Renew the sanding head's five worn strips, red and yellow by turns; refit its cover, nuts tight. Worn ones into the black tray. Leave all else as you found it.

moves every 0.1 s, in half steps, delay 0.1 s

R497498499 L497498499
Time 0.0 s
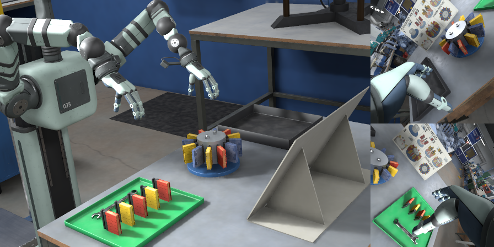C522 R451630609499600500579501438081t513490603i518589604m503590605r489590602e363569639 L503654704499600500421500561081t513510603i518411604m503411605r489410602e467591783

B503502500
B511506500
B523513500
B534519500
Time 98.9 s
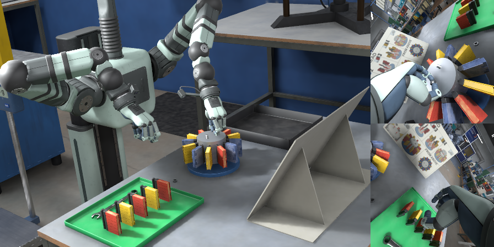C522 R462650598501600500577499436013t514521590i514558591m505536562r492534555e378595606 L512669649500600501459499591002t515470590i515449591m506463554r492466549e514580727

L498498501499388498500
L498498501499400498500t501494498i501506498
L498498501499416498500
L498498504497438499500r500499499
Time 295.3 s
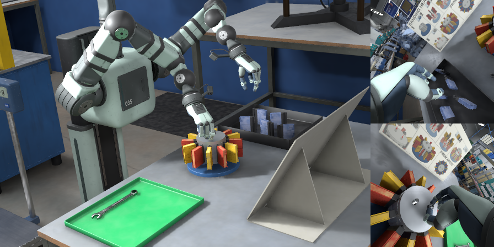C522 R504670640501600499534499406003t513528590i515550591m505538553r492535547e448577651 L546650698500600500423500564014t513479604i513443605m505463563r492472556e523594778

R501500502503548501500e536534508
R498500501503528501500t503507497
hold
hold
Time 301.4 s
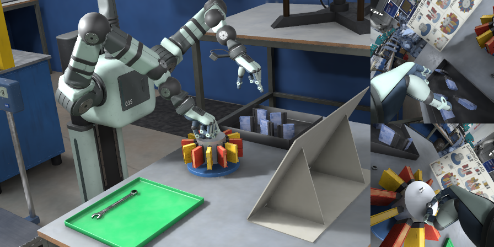C522 R504670639502600500595498470003t513528590i515549592m506538552r492536547e431573632 L546650698500600500423500564058t513509604i513414605m505463563r492467556e523594778

hold
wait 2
Rt502503499i501496498 L480506487500518500500t500493501i499504501
Rt500501500i500499500 L458514468500538500500t500490498i499507498
Rt500499500i500501500 L436524448500558500500t500487492i500509493
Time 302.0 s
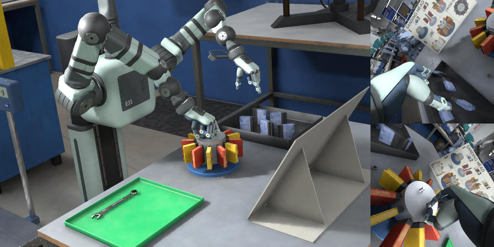C522 R504670639502600500595498470003t513528590i515549592m506538552r492536547e431573632 L543651695500600500429500571054t513506604i513417606m505463563r492466556e523594778

R498498504 L422536434500574500500t500488488i500509489e523518473
R497486502t501498500i500501500 L424560437500570500500t500489489i500508488e532528465
R492468498501494502500i500501500 L439586449500556500500t501490493i501509492
R470454483498470501500t500495500i500504499m500500501 L460604467498538501500t501490497i501509496
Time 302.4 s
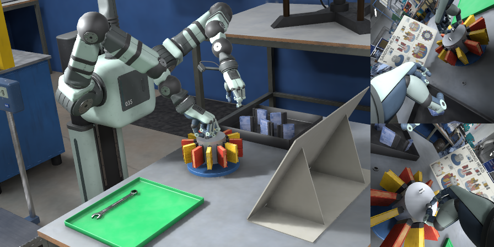C522 R504668640501600500596499471005t513526590i515551592m506538552r492536547e430572633 L529662683500600501470500595031t513490592i513430593m505463563r492466556e527598773

R446450463498444501500t500493500i499508499m500499504r500499504 L475612480498522501500t500494499i501510499
R424464449500422500500t500495501m500498506e376534406 L486600490498510501500t500497500i500505500
R413482442500408500500i499504500m500499506r500500505e382554409 L492580495i500505500
R411494438498400501500m500500505r500499505 L497554499i500503500
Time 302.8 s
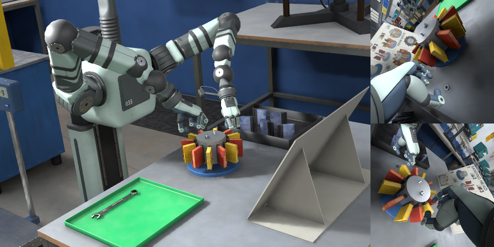C522 R492660632500600500599500516014t514520590i514558591m506536557r492535550e409574620 L524684679500600500484500599019t513483590i514440591m505463563r492466556e534607766

R411498438498398501500m500501504 L499528503t500499500
R409498439498396501500r500499503 L499510503t501496500
R406500439498396501500 L499502503t500498499i500502499m500500499
R407502436498398501500 Lt500499500i500500501
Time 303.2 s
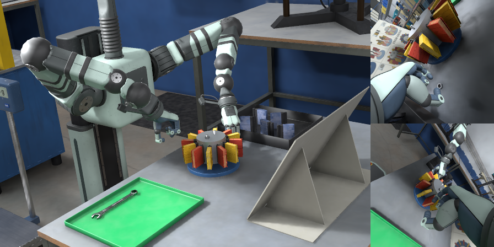C522 R472659618501600500561499579015t514520591i514559591m506537562r492534555e394582611 L524689679500600500484500599015t514480591i514443591m505463563r492466556e536611765

R407502436497398502500 Li500501500
R408508438497396502500 Lt500497499i500503499r500500499
R411516438498398504500 Lt500499500i500499500m500500501r499500500
R415530441496404505500e643478568 Li500499500r499500500
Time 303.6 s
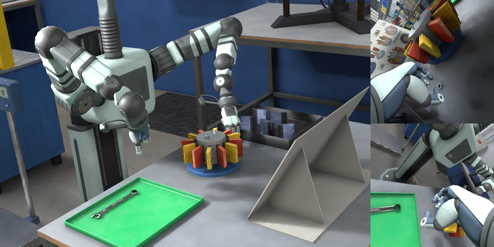C522 R452661605502600500489500599015t514520591i514559591m506537562r492534555e403576616 L524689679500600500484500599012t514479590i515445591m505463562r492466555e536611765

R418542443495410503500e661504570 Lr500500501
R432558453497424502500e666544555 Lr501500500
R449572464498442501500e660588531
R465578475498460501500e639614513
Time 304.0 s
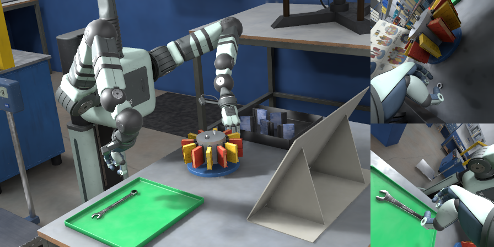C522 R437672594501600500435501576015t514520591i514559591m506537562r492534555e435577629 L524689679500600500484500599013t514479590i514443591m505463563r492466556e536611765

R482572487500478500500e590600499
R492560498500490500500e545568493
R494538502e518536491
R497518502
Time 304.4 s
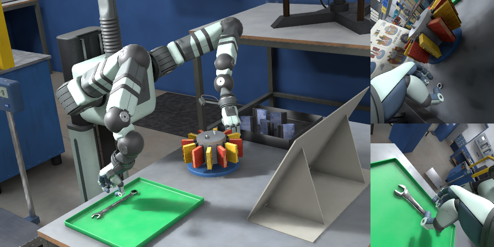C522 R433686591501600500424500565015t514520591i514559591m506537562r492534555e456597630 L524689679500600500484500599013t514479590i514443591m505463563r492466556e536611765

R498506501
hold
hold
L498508501500496500500
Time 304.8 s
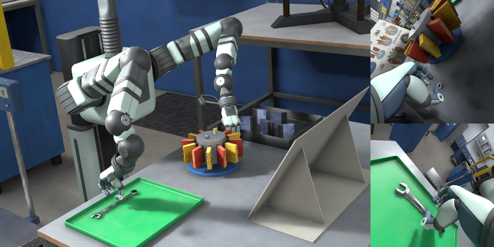C522 R433687592501600500424501565015t514520591i514559591m506537562r492534555e457599630 L524689679500600500484500599013t514479590i514443591m505463563r492466556e536611765

L499516503500490500500
L500522504500490500500
L499524503500492500500
L499520503
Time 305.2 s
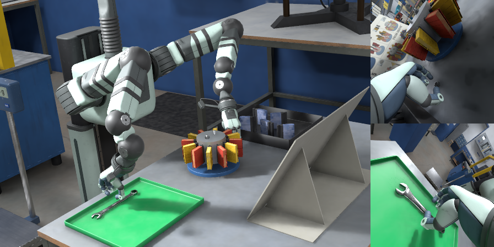C522 R433687591501600500424501565015t514520591i514559591m506537562r492534555e457599630 L525693680499600500478500598013t514479590i514443591m505463563r492466555e536612764

L500514500
hold
L498500501
Li500499501
hold
